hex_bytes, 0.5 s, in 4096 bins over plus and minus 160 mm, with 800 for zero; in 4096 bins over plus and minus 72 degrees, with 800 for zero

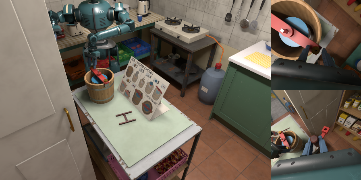R -585 605 1239, 7 64 -77, -100 0 -9, 21. L -328 781 1213, -13 97 -19, -85 -1 53, 42. Base. Camera 1835, 0 64 77, 100 0 0

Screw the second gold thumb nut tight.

800800800800800800FEC80380480E8056A18029E2800800800
